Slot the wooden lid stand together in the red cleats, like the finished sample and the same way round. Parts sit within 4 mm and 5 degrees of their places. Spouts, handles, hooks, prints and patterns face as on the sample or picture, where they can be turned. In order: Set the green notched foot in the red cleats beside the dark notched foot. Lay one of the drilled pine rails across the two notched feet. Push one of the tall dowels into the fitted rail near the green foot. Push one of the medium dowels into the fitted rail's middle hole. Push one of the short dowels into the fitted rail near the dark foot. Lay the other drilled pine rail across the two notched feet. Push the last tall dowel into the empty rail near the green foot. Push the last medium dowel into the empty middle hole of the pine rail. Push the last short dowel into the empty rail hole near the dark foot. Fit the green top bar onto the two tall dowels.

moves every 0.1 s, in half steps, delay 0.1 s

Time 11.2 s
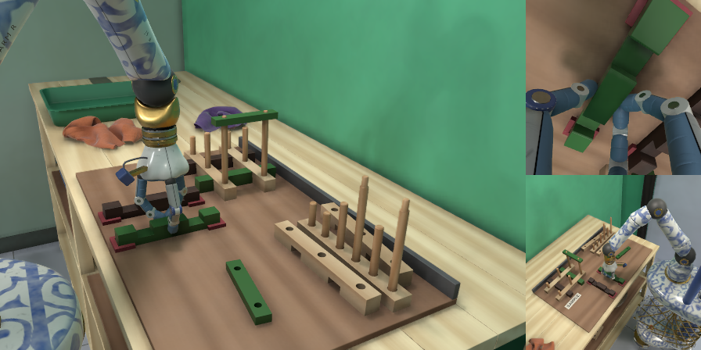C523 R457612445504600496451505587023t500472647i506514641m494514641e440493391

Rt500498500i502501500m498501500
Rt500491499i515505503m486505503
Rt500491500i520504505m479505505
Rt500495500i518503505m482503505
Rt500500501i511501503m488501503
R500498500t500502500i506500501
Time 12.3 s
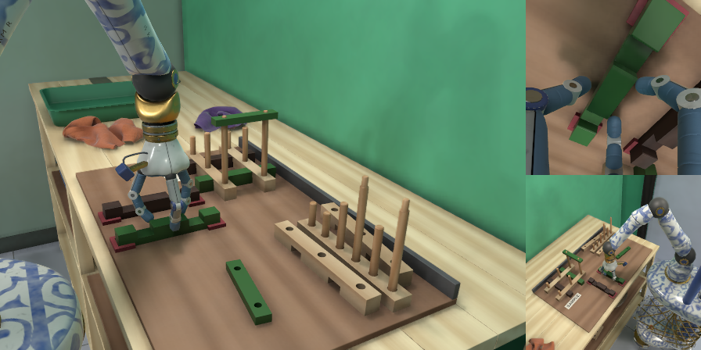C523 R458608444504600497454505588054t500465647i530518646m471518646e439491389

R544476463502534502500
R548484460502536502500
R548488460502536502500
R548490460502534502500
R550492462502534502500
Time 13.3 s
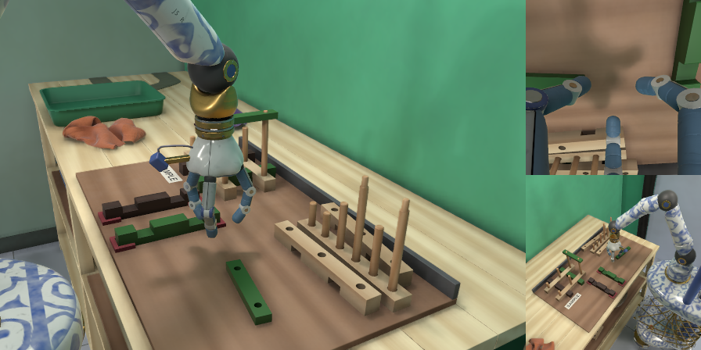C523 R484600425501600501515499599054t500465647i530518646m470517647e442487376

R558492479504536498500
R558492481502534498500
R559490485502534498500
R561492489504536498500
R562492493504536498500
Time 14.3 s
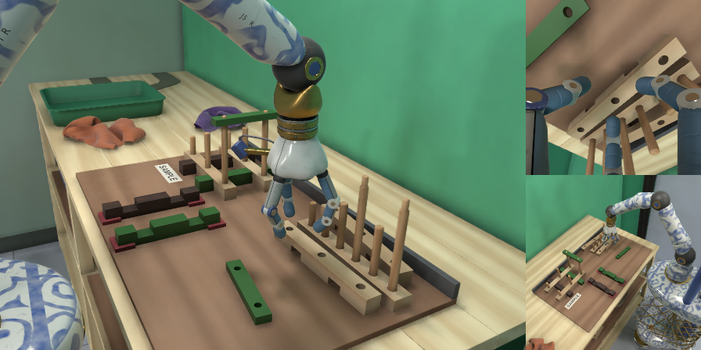C523 R516596418505600505573493568054t500465647i530518646m470517647e453494377

R548516496502526498500
R526526499502516498500
R510524499500508498500
R502512500
hold
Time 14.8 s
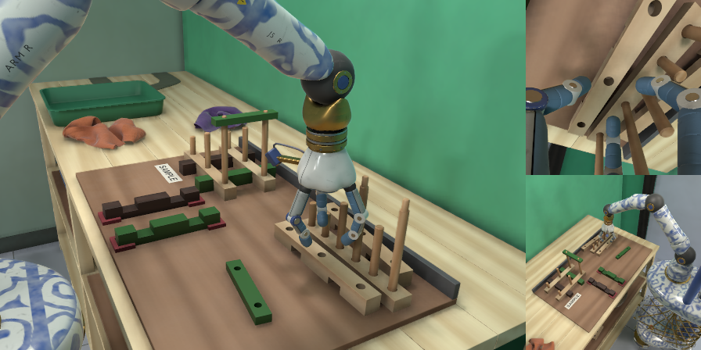C523 R527600417507600505586491551054t500465647i530518646m470517647e459500379

hold
hold
hold
R500514500
R500530500
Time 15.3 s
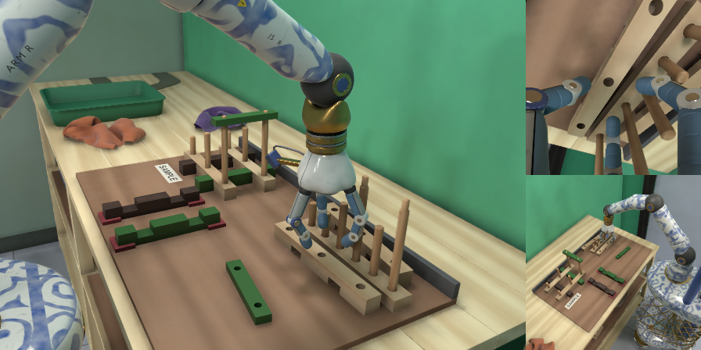C523 R527601417508600505586491551054t500465647i530518646m470517647e459500380

R500532500
R498526500
R498516500
R500508500
R498502496
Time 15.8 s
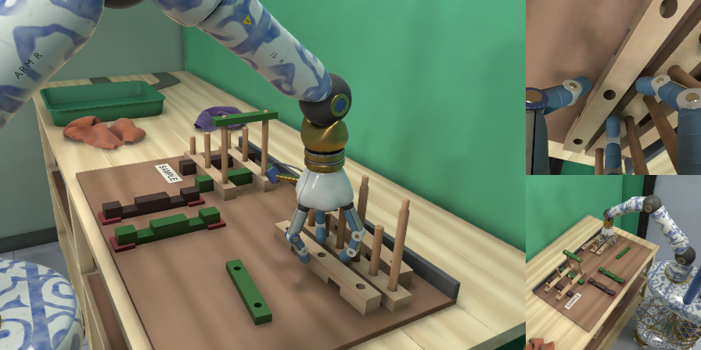C523 R527608417508600505586491551054t500465647i530518646m470517647e461502381

R495500495
R494498497
R494500497
R498504500
R504508502
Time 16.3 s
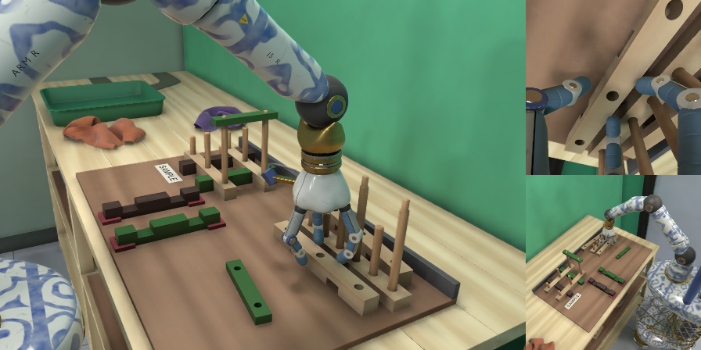C523 R525608416508600505586491551054t500465647i530518646m470518647e461502380

R504518502m500500499
R502524500
R500516500
hold
hold
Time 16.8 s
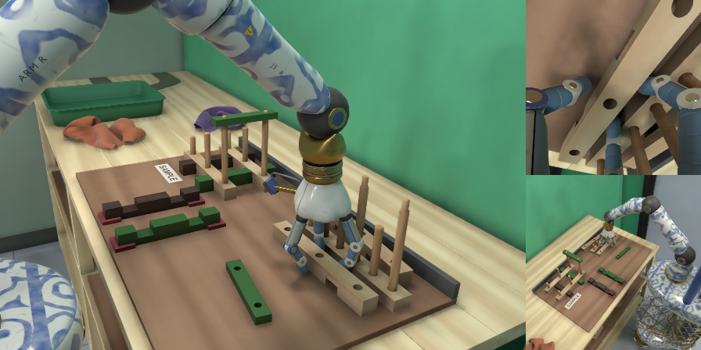C523 R526612416508600505586491551054t500465647i530518646m470517646e463504381

hold
Rt500506500i496497501m504498501
Rt500512500i491494501m509495501
Rt500513499i490494500m510494500
Rt500503499i495497499m505497499
Rt500509496i490493495m510493495
Rt500520490i477485486m523485486
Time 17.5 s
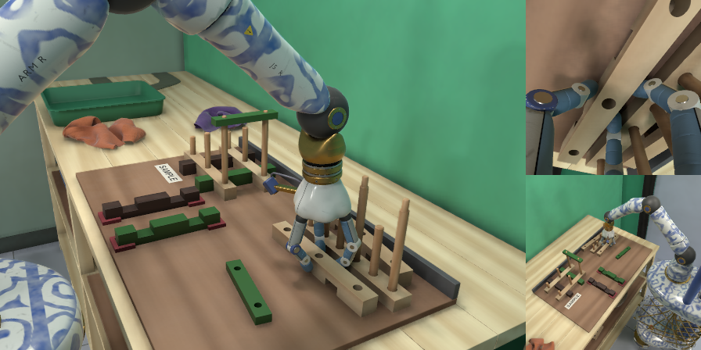C523 R526612416508600505586491551039t500473647i523515647m477515647e463504381

Rt500531483i468479477m532479477
Rt500531483i474480481m526481481
R498490500t500534481i485480487m516480487
R496472502t500532483i488479489m512479489
R483460508i488478488m512478488
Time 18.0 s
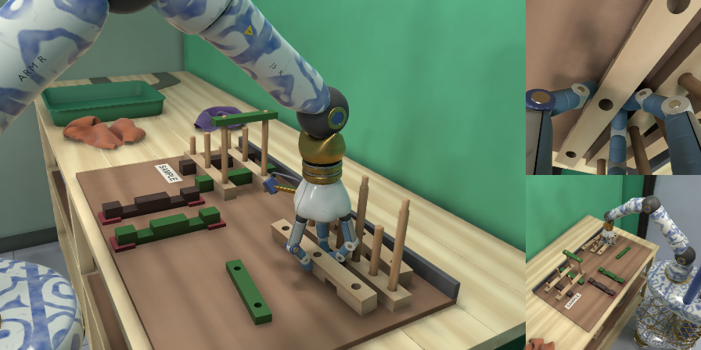C523 R526612417508600505586491551021t500474646i508512641m492512641e462503381

R460458517500502502500
R435462526498502504500t500532482i490477487m510477487
R413470534
R404480538496500504500t500533482i492476488m509476488
R402486540497502506500
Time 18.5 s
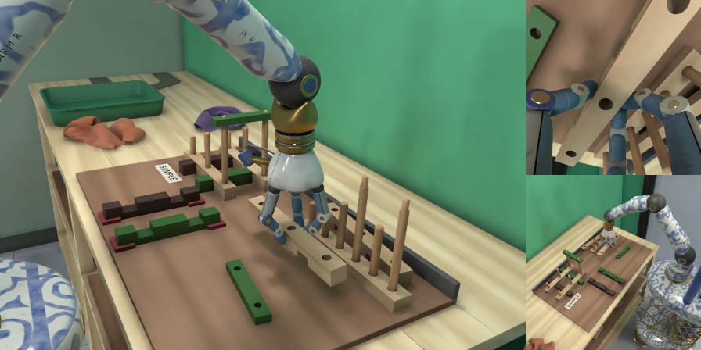C523 R512602422506600504586492550020t500473646i508512641m492512641e452495381

R402490540497502506500i493476489m507476489
R400492540
R400494540496500504500t500534481i495475490m505475490
R400494540497502506500
R402494540497502506500i497475490m504475490
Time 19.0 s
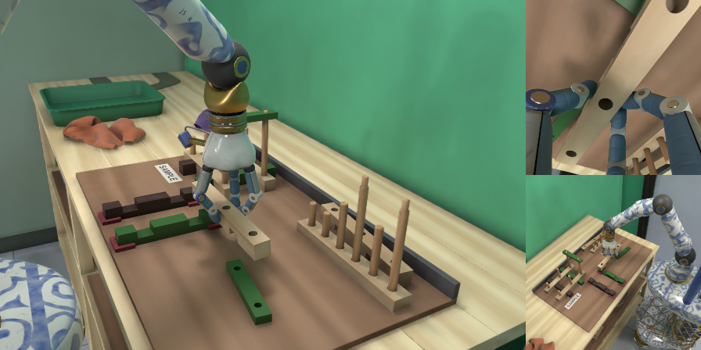C523 R485600433503600501587497549020t500473646i508511641m492511641e439489384

R402494540t500534480m503474490
R404496540498500504500i498474491m502474491
R402500540497502506500
R408504539497502506500
R417508534
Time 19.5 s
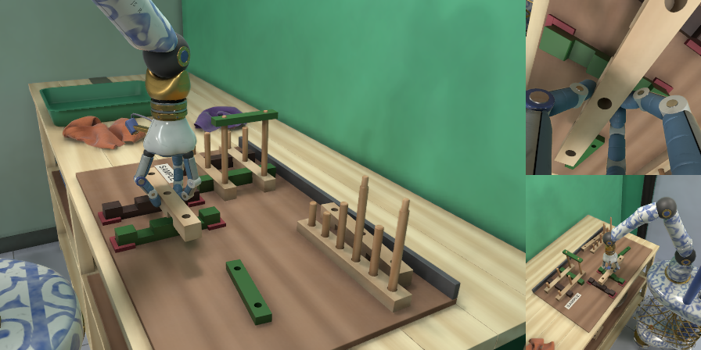C523 R458599444498600499588502548020t500472646i508510642m492510642e429486388

R439514525500500504500t500536480i499475492m501475491
R461524515
R483522506
R494510503
hold
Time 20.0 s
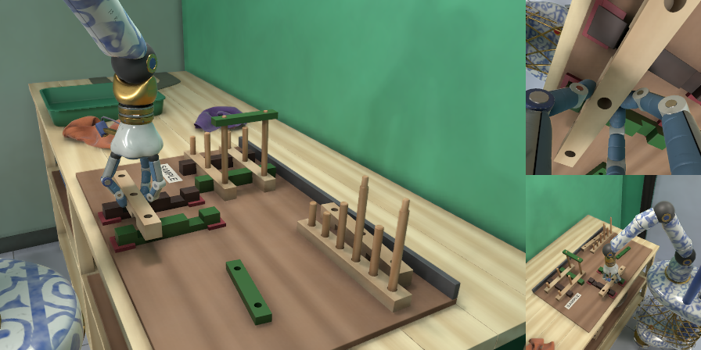C523 R443603450496600498588504548020t500472646i508510642m492510642e426488393

hold
R502504500
R502510502502498500500
R500516502t500536479i500475492m500475492
R500516502
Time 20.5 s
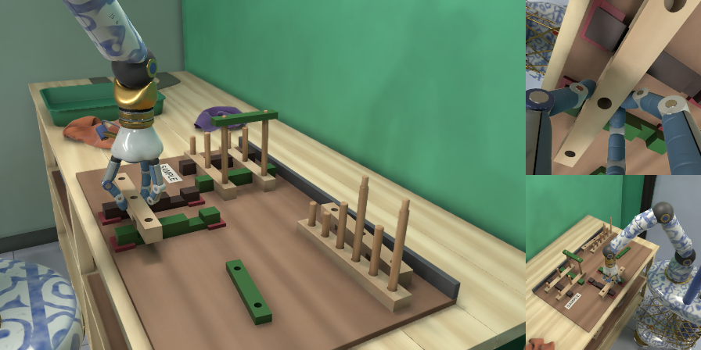C523 R443605450496600499587504548020t500472646i508510642m492510642e426488393

R500514500
R500514500
R500516498
R500516500
R500516500
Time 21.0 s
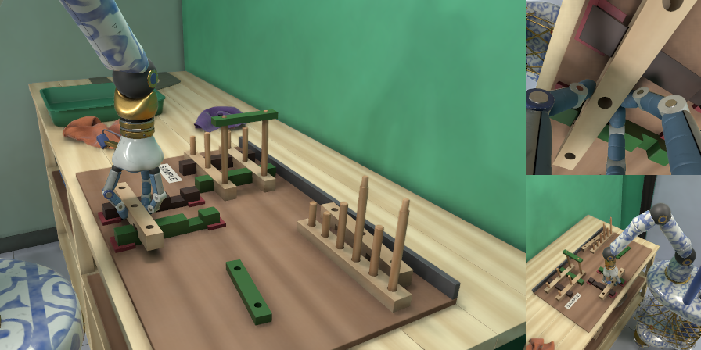C523 R443610450496600499587504548020t500472646i508510642m492510642e427490396

R500518500t500537478m500476492
R500518500
R500516500
R500514500
R500514500
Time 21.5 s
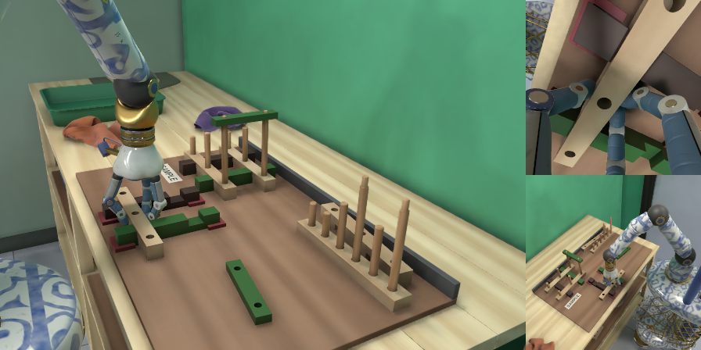C523 R443613450496600499587504548020t500472646i508510642m492510642e428492398

R500510500
R500508500t500534483i480484481m519484482
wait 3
Ri486482486m518482483
Rt500525489i488489490m515487488
Rt500509497i496495497m505495497
